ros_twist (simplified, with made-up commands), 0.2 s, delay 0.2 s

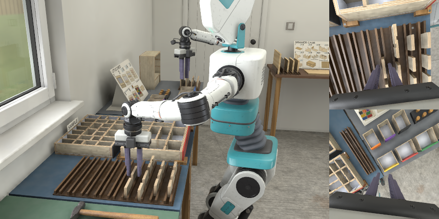R 400 -379 239, 0 0 -100, -45 -89 0, 30. L 351 423 34, 0 0 -100, -98 -20 0, 30. Base. Camera -151 1438 666, 33 -89 -32, -94 -35 0

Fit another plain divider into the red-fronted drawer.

right_twist: {linear: {x: 0.000, y: 0.000, z: 0.000}, angular: {x: 0.00, y: 0.00, z: 0.00}}
right_gripper: {position: 0.030}
left_twist: {linear: {x: 0.000, y: 0.000, z: 0.000}, angular: {x: 0.00, y: 0.00, z: 0.00}}
left_gripper: {position: 0.000}
cmd_vel: {linear: {x: 0.000, y: 0.000}, angular: {z: 0.00}}
